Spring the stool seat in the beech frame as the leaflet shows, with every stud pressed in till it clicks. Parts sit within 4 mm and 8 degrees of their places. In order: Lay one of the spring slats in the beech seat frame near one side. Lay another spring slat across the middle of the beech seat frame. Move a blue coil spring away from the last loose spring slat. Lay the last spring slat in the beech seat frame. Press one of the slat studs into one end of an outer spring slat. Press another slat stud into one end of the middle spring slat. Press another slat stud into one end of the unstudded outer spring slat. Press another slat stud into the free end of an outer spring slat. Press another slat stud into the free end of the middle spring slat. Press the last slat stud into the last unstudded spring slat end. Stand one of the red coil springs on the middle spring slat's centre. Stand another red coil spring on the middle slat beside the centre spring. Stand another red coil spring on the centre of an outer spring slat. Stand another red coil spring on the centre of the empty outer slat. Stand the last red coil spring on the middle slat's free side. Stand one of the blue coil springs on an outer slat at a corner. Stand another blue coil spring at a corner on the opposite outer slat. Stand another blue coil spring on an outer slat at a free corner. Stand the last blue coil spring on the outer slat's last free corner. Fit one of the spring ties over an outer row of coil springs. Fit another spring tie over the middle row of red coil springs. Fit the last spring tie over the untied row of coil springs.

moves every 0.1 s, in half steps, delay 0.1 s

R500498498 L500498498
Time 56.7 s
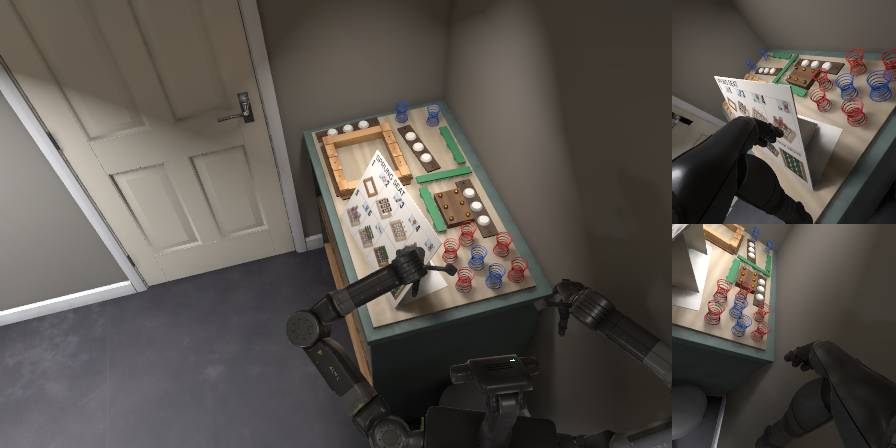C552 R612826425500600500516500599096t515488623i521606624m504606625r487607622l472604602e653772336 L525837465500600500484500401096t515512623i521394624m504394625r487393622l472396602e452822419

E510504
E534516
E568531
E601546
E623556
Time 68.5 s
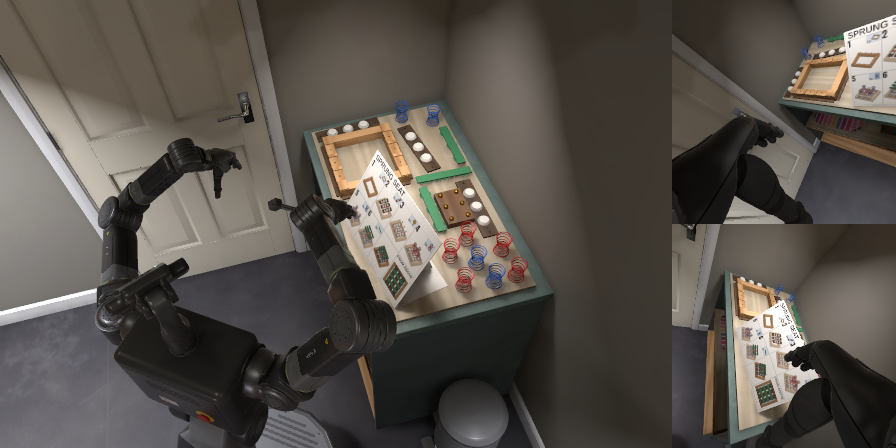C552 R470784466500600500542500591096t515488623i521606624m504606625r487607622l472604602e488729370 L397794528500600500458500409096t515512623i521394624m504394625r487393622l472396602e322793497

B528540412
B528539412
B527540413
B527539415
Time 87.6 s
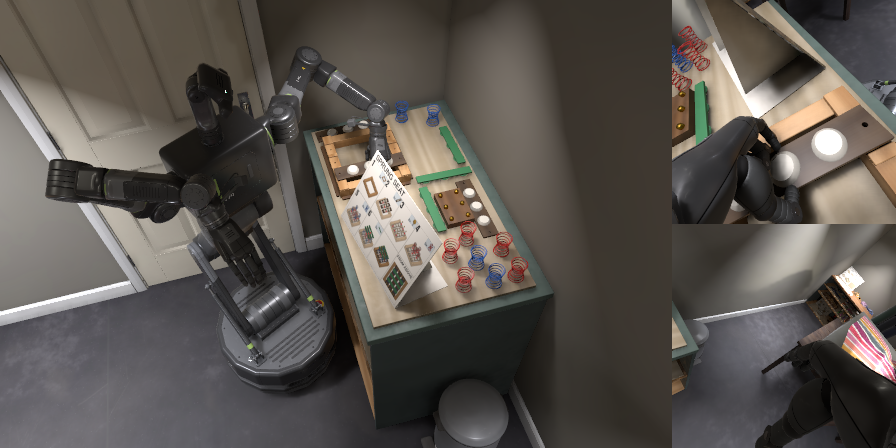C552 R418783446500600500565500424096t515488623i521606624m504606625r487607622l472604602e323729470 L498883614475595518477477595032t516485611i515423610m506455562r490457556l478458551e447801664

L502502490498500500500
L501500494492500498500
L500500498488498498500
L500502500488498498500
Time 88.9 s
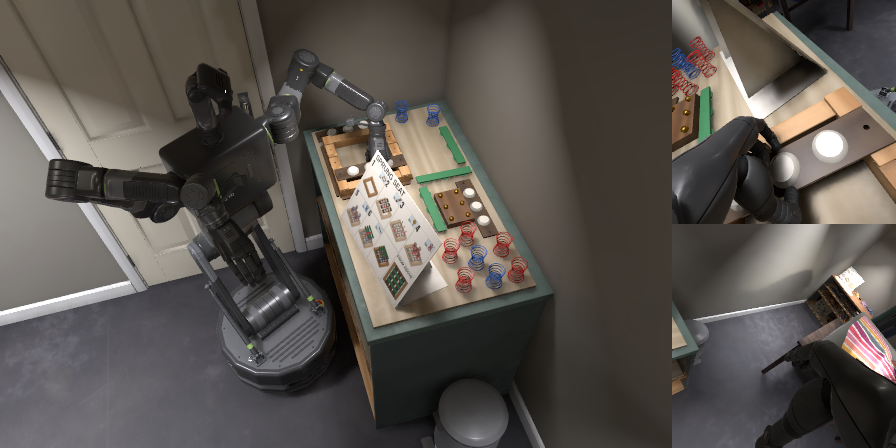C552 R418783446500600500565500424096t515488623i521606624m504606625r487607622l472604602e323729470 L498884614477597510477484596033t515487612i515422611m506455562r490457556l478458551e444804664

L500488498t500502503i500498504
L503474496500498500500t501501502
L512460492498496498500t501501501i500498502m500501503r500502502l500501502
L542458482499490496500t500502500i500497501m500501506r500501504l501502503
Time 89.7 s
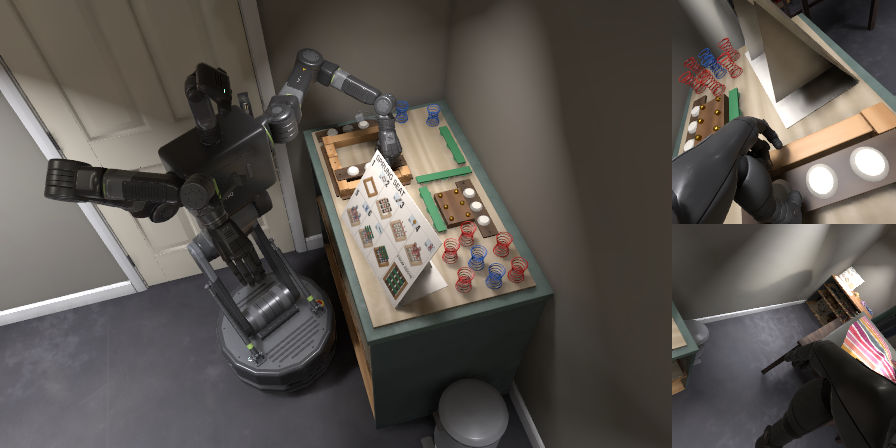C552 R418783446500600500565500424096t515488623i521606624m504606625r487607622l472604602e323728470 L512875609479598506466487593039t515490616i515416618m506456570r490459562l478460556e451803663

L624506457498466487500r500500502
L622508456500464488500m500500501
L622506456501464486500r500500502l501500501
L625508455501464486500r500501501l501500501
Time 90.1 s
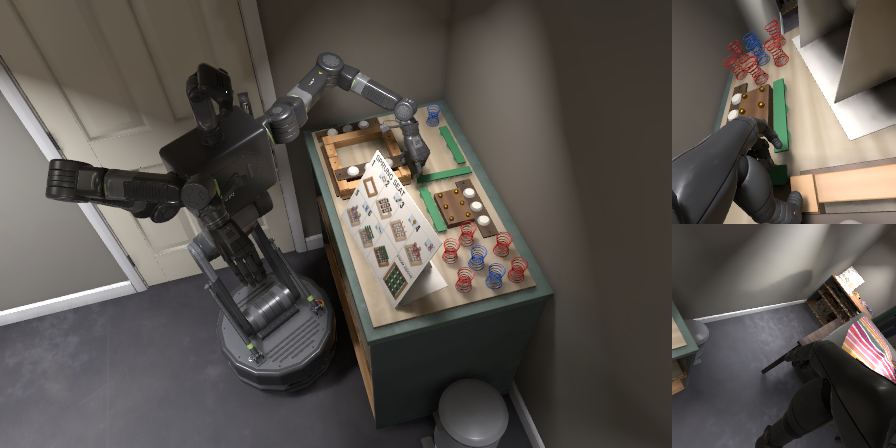C552 R418783446500600500565500424096t515488623i521606624m504606625r487607622l472604602e323729470 L537877601485599501445491583040t515491616i515416618m506456574r490459565l478460558e468804656

L625510455501464486500r500501501
L627510455503466486500l500500501
L622510456504468489500
L613514461504472489500
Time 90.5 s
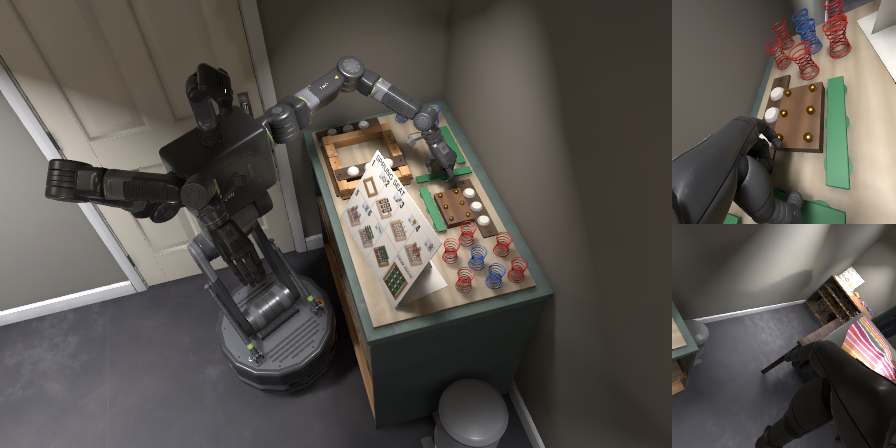C552 R418783446500600500565500424096t515488623i521606624m504606625r487607622l472604602e322729471 L562879592493600498426496567040t515491616i515416618m506456574r490460566l479461559e486800644

L601518464504476491500
L576526474503482493500
L551530479501486494500
L526522491
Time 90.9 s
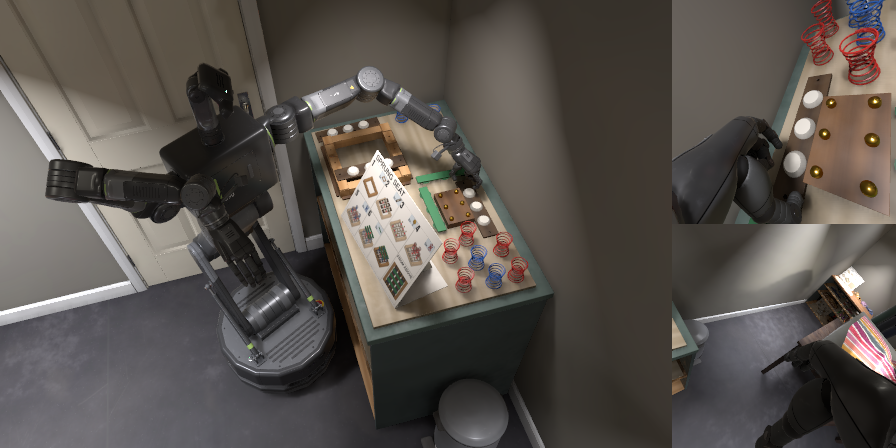C552 R418784445500600500565500424096t515488623i521606624m504606625r487607622l472604602e322729471 L583882585498600499416499554040t515491616i515416618m506456574r490460566l479461559e500799626

L509508498501496496500
hold
hold
hold
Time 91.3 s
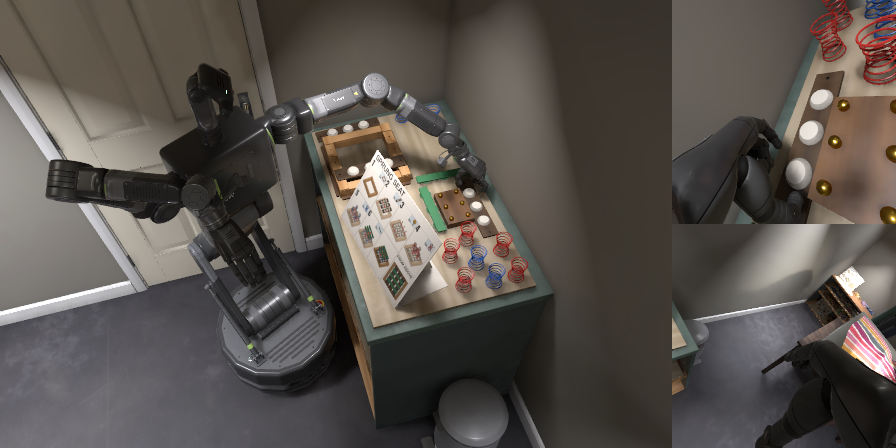C552 R418784445500600500565500424096t515488623i521606624m504606625r487607622l472604602e322729470 L586885584500600499414500551040t515491616i515416618m506456574r490460566l479461559e502800622

hold
hold
L496498501
hold
hold
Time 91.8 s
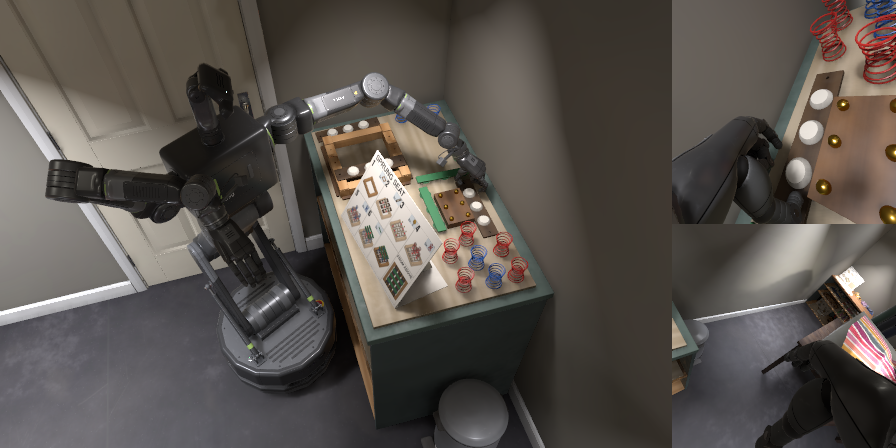C552 R418784445500600500565500424096t515488623i521606624m504606625r487607622l472604602e322729470 L586885584500600500414500551040t515491616i515416618m506456574r490460566l479461559e502800622

hold
Lt500498497i500502496
Lt500495493i500504493
Lt500495493i500504493
Lt501495494i501504494
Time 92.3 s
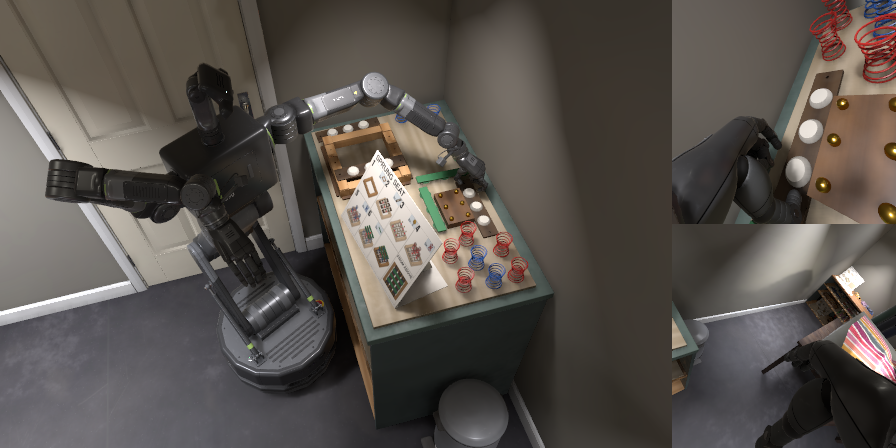C552 R418784445500600500565500424096t515488623i521606624m504606625r487607622l472604602e322729470 L586885585500600500414500551036t515489613i515418614m506456574r490460566l479461559e502800622

Lt500497498i500502498
Lt500495499i501505498m500500499r500500499l500500499
Lt500499499i500501499m500500501r500499500l500501500
Lt500497499i500503499m500500499r500500499
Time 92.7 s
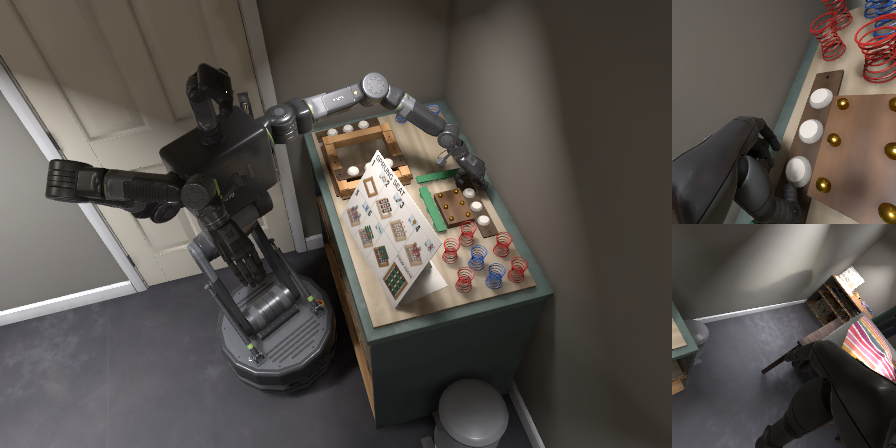C552 R418784445500600500565500424096t515488623i521606624m504606625r487607622l472604602e322729470 L586885585500600500414500551027t515482608i516424608m506456574r490460566l478461559e502800622

L498500498t501501499i500499500m500500501r500500501
L499514496502500500500l501500500
L499528496502502500500
L497534495
L498532498
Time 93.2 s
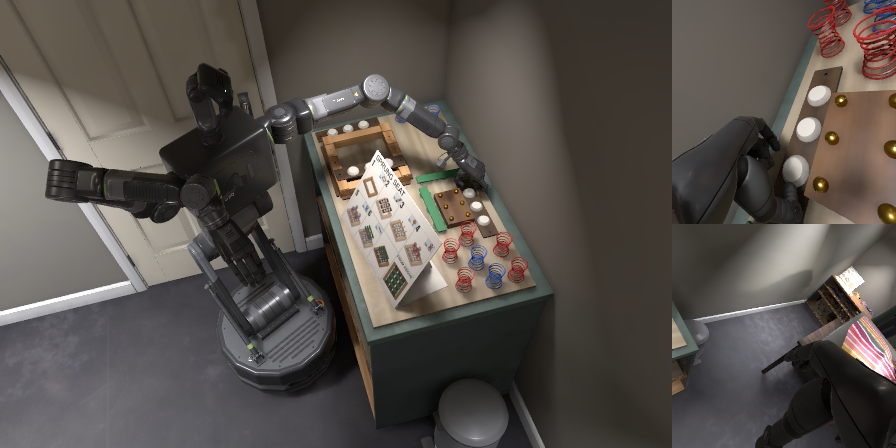C552 R418783445500600500565500424096t515488623i521606624m504606625r487607622l472604602e322729470 L586888584500600500414500552028t516483607i516424608m506456574r490460566l479461559e503801620

L498524498500500500500
L496518497
L496510497
L498506498
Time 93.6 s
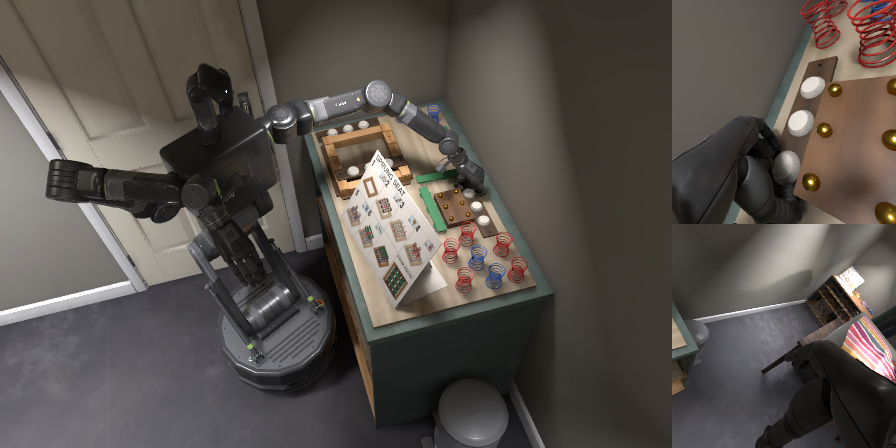C552 R418784445500600500565500424096t515488623i521606624m504606625r487607622l472604602e322729470 L586894584499600500414499552028t516483607i516424608m506456575r490460566l479461559e504804618

hold
hold
Lt501500500
hold
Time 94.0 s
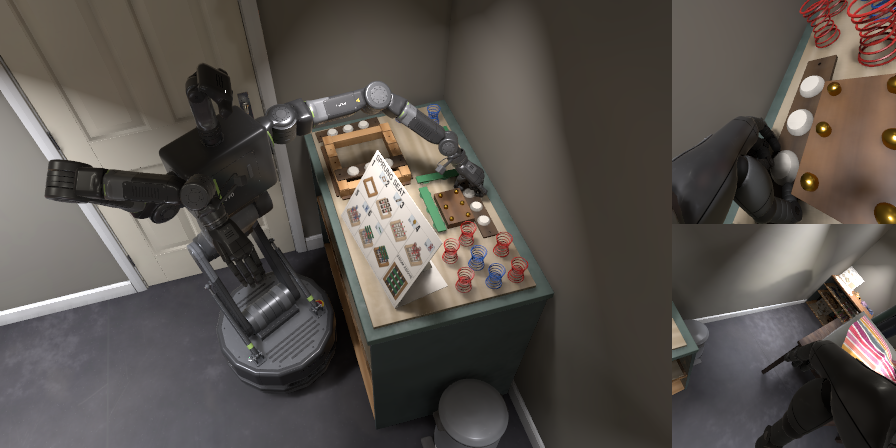C552 R418783445500600500565500424096t515488623i521606624m504606625r487607622l472604602e322729470 L586894584500600500414500552028t516483607i516424607m506456575r490460566l479461559e504805617

hold
Lt501495500i500505501
hold
L496502497t501495500
Lt500501500i500502500
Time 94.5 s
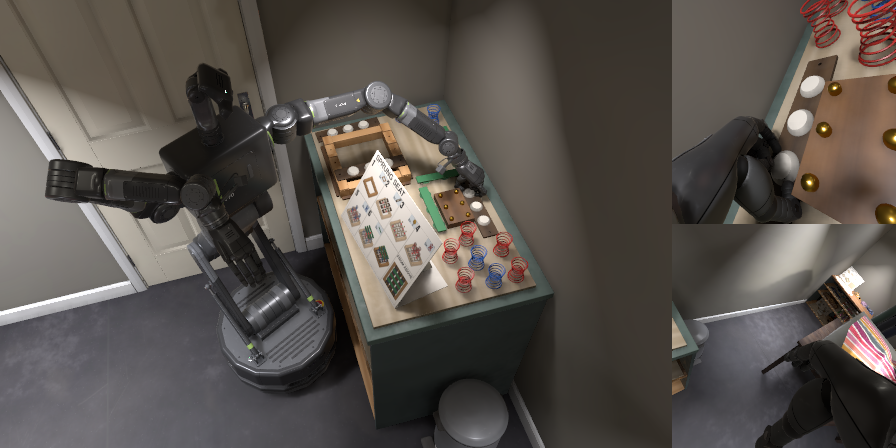C552 R418783445500600500565500424096t515488623i521606624m504606625r487607622l472604602e323729471 L586894584500600500414500552024t516481607i517427607m506456575r490460566l479461559e504805617

Lt500499499m500500499r500500499
Lt501496499i501505499m500500497r500500497l500500498
Lt501497499i501503499l500500497
Lm500500497r500500497
L502502498m500500497r500500497l501499498
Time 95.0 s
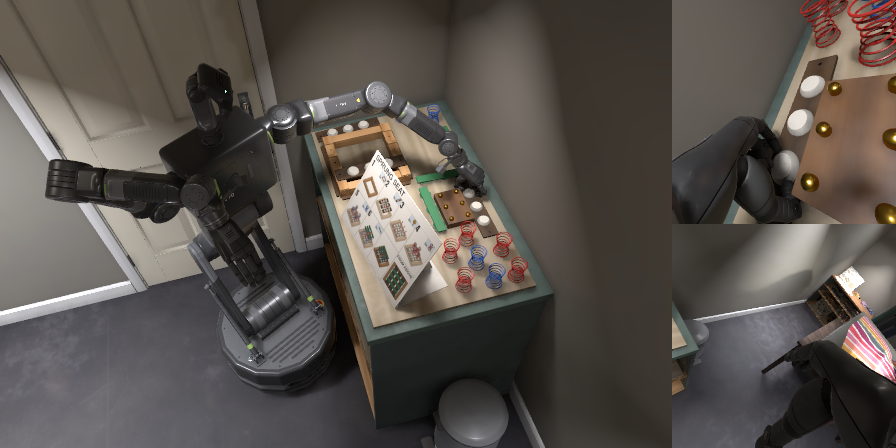C552 R418784445500600500565500424096t515488623i521606624m504606625r487607622l472604602e323729470 L586894584500600500414500552023t516480606i517427607m506456572r490460564l479461557e504805617

L510502500m500500497l500499498
L520502502m500500497r500499498
L527502505t500497500i500505500l500499499
L531502506
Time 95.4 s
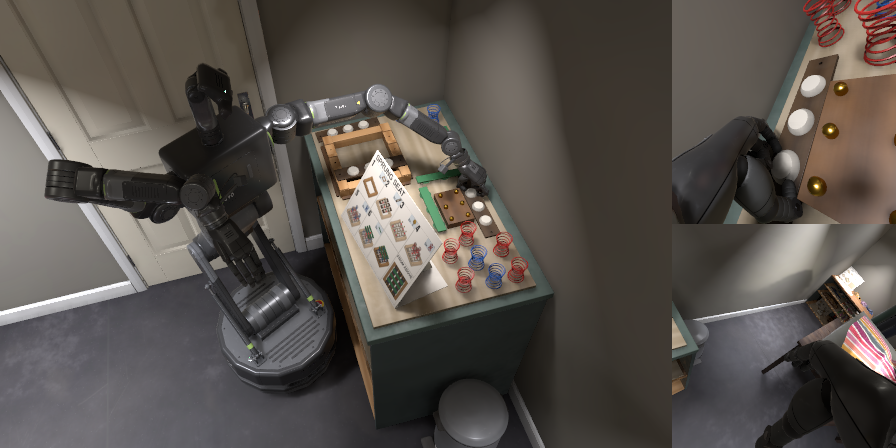C552 R417783445500600500565500424096t515488623i521606624m504606625r487607622l472604602e322729471 L589894585500600500414500552023t517480606i517427607m506456568r490459561l479460555e505806615

L527502505
L517502505
L509504504
hold
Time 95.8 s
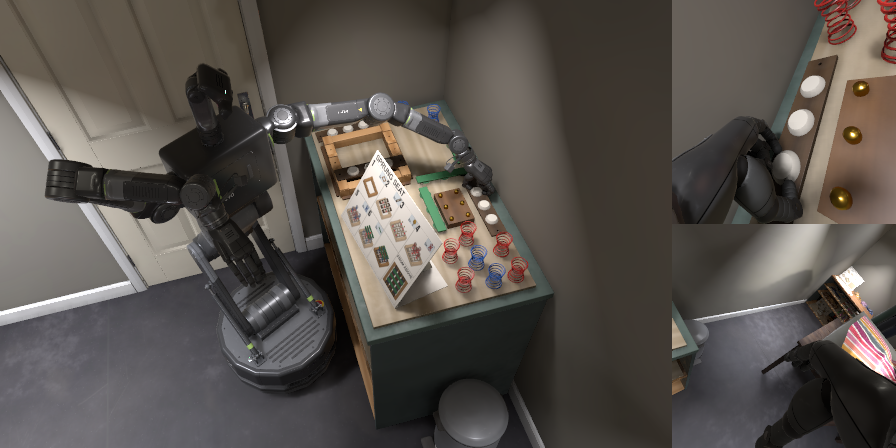C552 R418783445500600500565500424096t515488623i521606624m504606625r487607622l472604602e323729471 L594894586500600500414500552023t517480607i517428607m506456568r490459561l479459555e506811610

hold
hold
L500500500t499497499i500503499r500500499e497506506
L500498500t500499500i500501500
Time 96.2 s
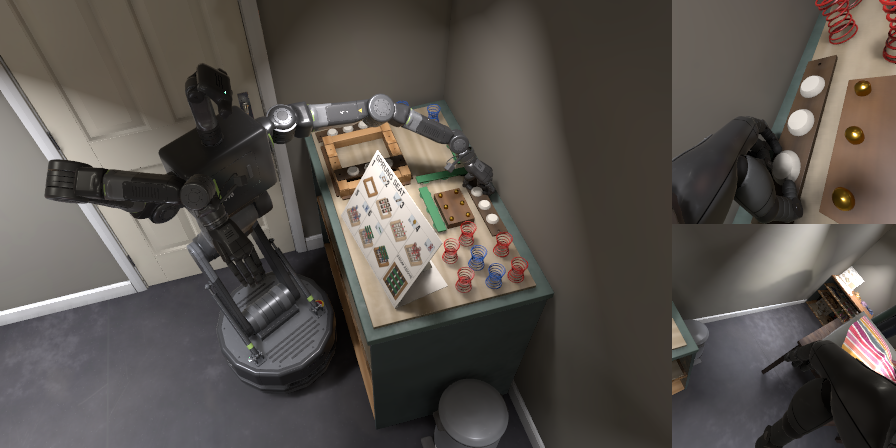C552 R418783445500600500565500424096t515488623i521606624m504606625r487607622l472604602e323729471 L594894586500600500414500552023t517480607i517428607m506456568r490459561l479459555e506811609

L500494500t500501500i500499500r500500501
L498492500t500502500r500500501
L498490500t499503500i500497500
L498486500t499507504i499492503m500500503r500500502l500500502
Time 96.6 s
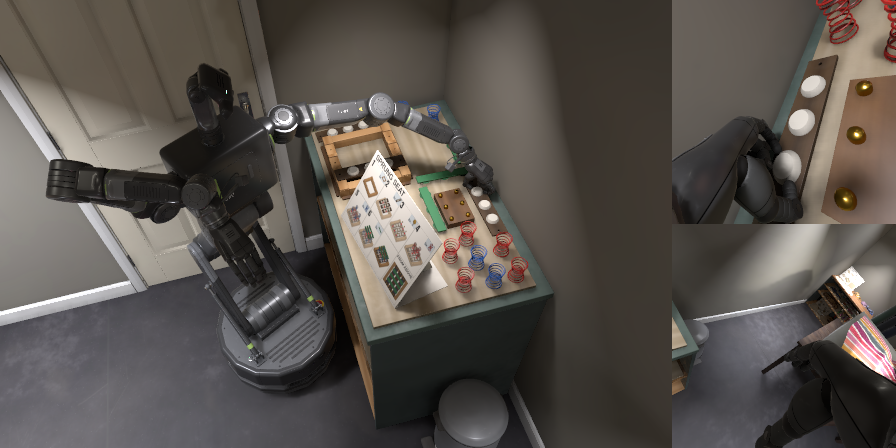C552 R418783445500600500565500424096t515488623i521606624m504606625r487607622l472604602e323729471 L594894586500600500414499552025t517482607i517427607m506456568r490459561l479459555e506811610

L498470500t499511511i499490509m500500505r500501503l500502503
L496452499t499507509m500500505r500501503
L494428497i499495507l500501503
L493412497498498498500t498501501m500500502r500500502
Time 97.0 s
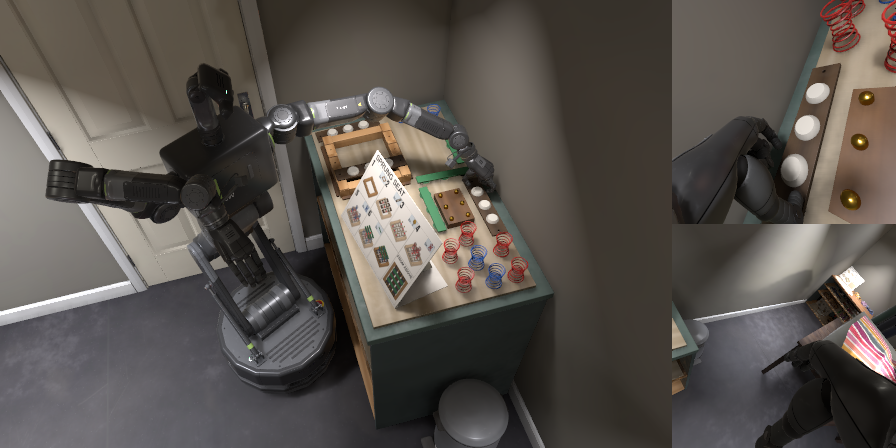C552 R418784445500600500565500424096t515488623i521606624m504606625r487607622l472604602e322729470 L594887586500600500414500552040t516491616i516417616m506456572r490460564l478461558e505808613

L493404497496494497500t499501500i499498501
L493404497494486497500
L495416495494480499500
L497432493494474501500
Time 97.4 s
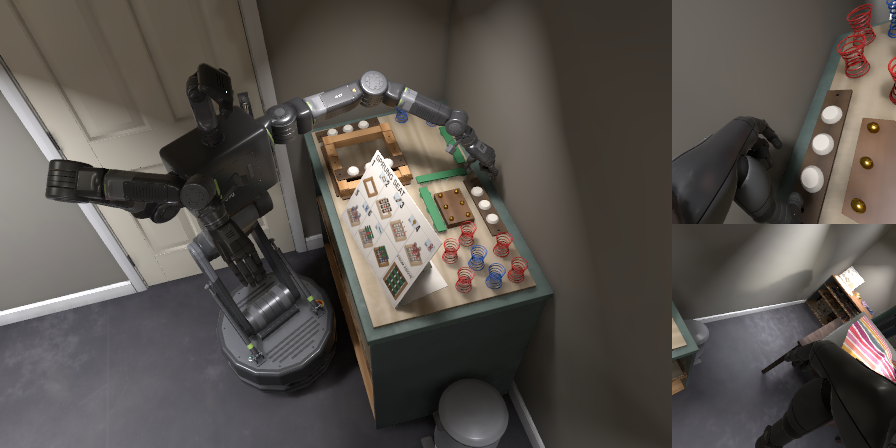C552 R418784445500600500565500424096t515488623i521606624m504606625r487607622l472604602e322729470 L593869585502600498411503546041t515492617i515414618m506456574r490460566l478461559e502799622

L503466486491468502500
L508496477491464504500
L510522469491462504500
L513532464493462505500
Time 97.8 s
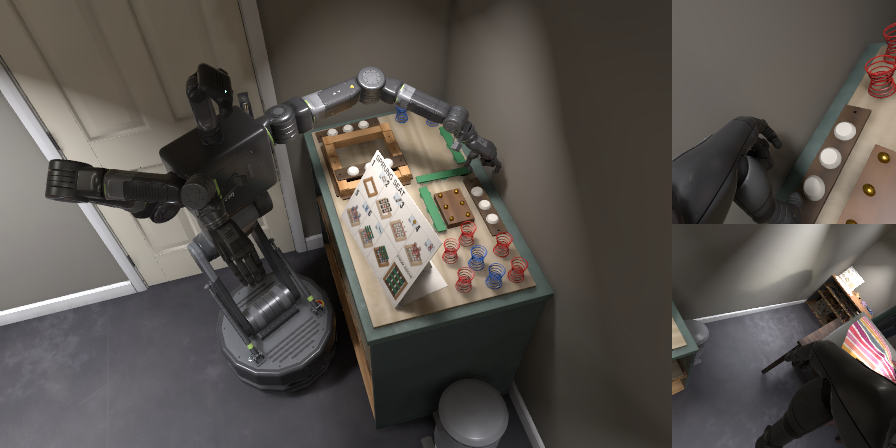C552 R418783445500600500565500424096t515488623i521606624m504606625r487607622l472604602e322729470 L594864583501600493404503529042t515492617i515414618m506456574r490460566l478461559e501798625

L512536460493460505500
L513536454491460506500
L511546455489458504500
L508556459489458504500
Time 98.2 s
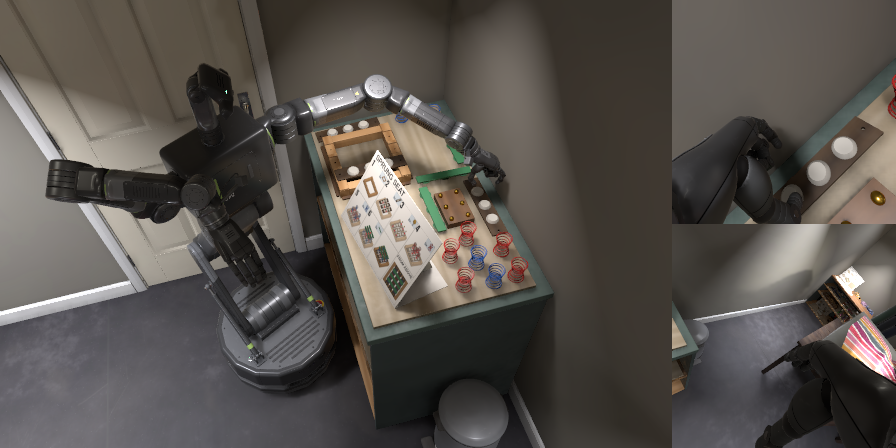C552 R418784445500600500565500424096t515488623i521606624m504606625r487607622l472604602e322729470 L597872574500599487400499499042t515492617i515414618m506456574r490460566l478461559e505799616

L503556472491466502500
L499548485494476501500
L497530495498486500500
L496512497
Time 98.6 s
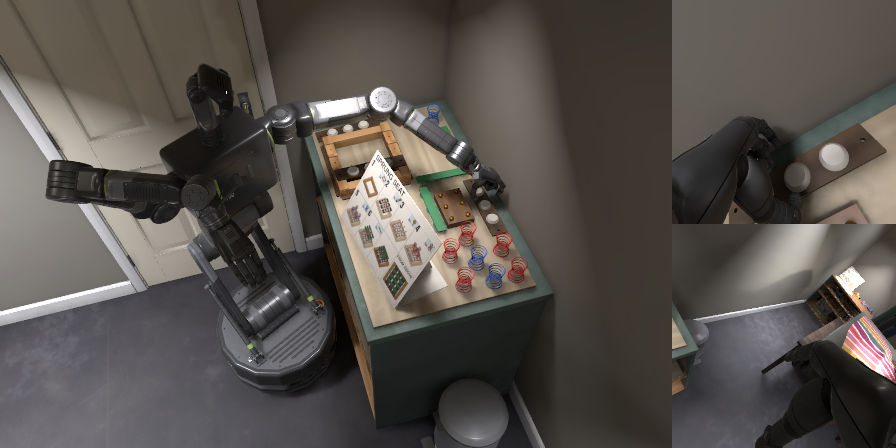C552 R418784445500600500565500424096t515488623i521606624m504606625r487607622l472604602e322729471 L598883569502598481403497478042t515492617i515414618m506456574r490460566l478461559e508803607

hold
hold
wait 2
L498516502e502504490
L498534502498500500500e506514481
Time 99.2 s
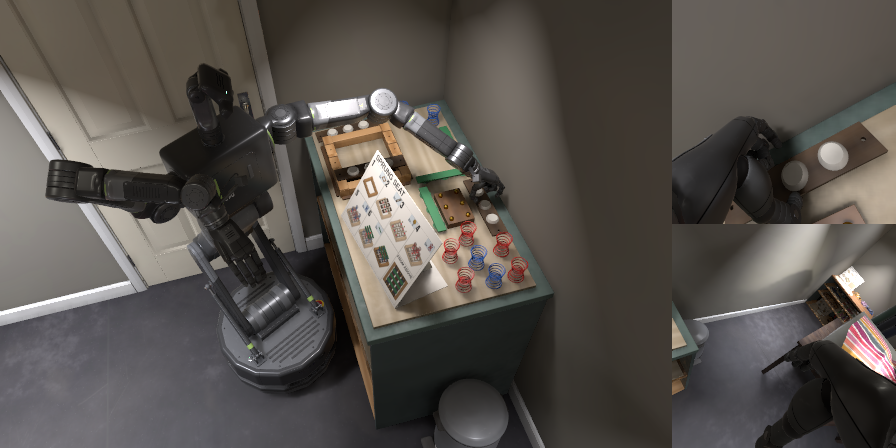C552 R418784445500600500565500424096t515488623i521606624m504606625r487607622l472604602e322729471 L598884569502598482403497476042t515492617i515414618m506456574r490460566l478461559e508804606

L498542500
L498536500
L498526500
L498518500
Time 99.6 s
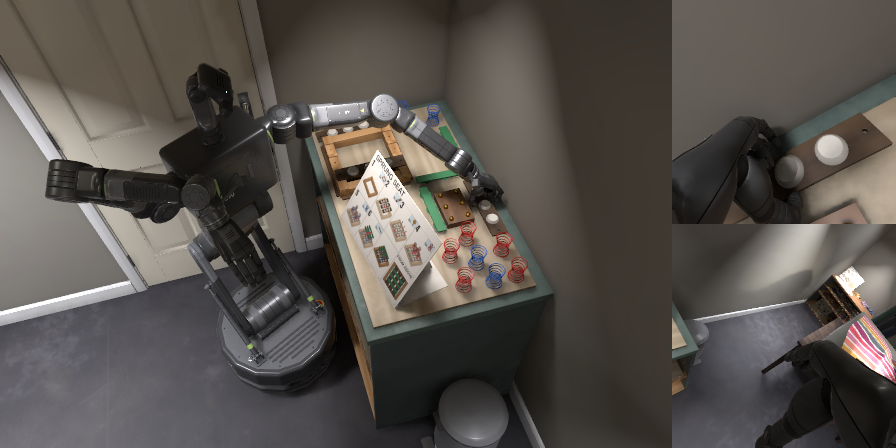C552 R418784445500600500565500424096t515488623i521606624m504606625r487607622l472604602e322729470 L598891569502598481403497477042t515492617i515414618m506456574r490460566l478461559e509807602

L498510500
L498506500
Lt500499501
hold
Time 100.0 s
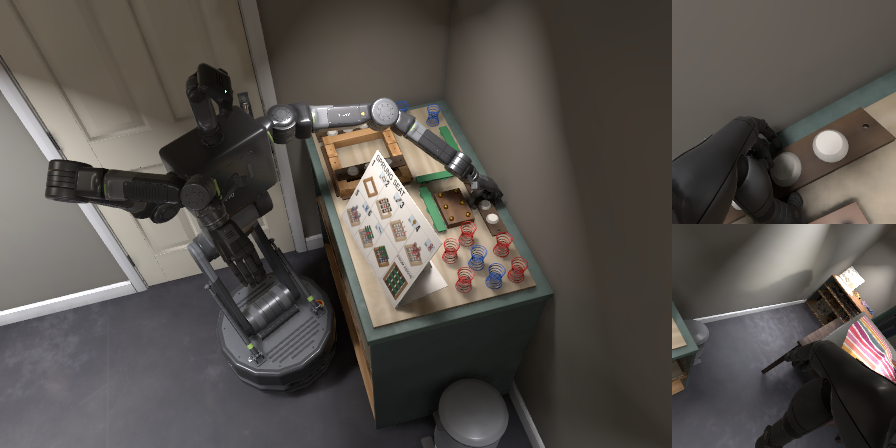C552 R418784445500600500565500424096t515488623i521606624m504606625r487607622l472604602e322729470 L598894569502598480403497476042t515492616i515414618m506456574r490460566l478461559e509809601

hold
hold
hold
L498508498t500495493i501505493
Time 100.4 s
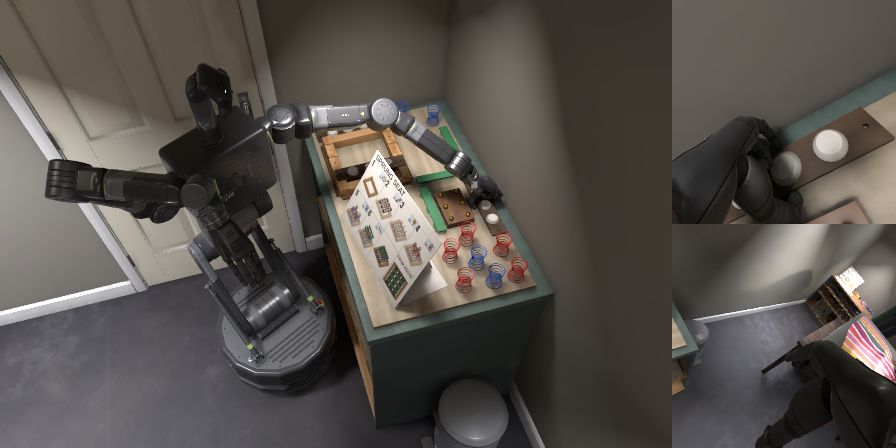C552 R418783445500600500565500424096t515488623i521606624m504606625r487607622l472604602e323729471 L597894569502598480403497476041t515491617i515414618m506456574r490460566l478461559e509809601

L498512498
L500512498t500496493i501505493
L500506500t500499498i500501500
Lt500494502i501508501m500500499r500500499l501500499
